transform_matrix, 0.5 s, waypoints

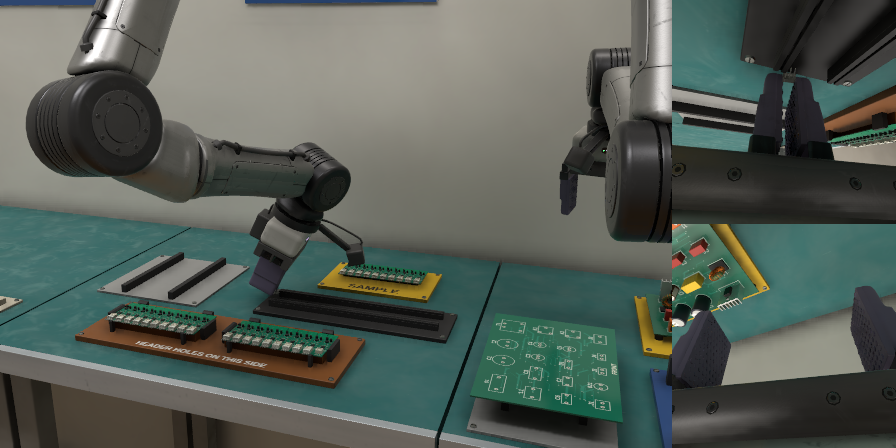R 215 -239 953, 13 -4 -99, 26 97 0, 94. L 106 215 832, -4 43 -90, -99 -12 -1, 7. Base. Camera -724 -172 1186, 91 31 -28, 32 -95 0
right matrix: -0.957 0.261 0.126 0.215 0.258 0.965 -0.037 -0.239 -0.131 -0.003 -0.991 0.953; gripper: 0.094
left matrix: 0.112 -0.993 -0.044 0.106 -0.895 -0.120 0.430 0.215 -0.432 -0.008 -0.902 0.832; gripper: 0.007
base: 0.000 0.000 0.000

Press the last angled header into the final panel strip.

right matrix: -0.958 0.259 0.127 0.215 0.257 0.966 -0.035 -0.239 -0.131 -0.001 -0.991 0.953
left matrix: -0.328 -0.937 0.125 0.062 -0.875 0.351 0.334 0.175 -0.357 0.000 -0.934 0.859; gripper: 0.005
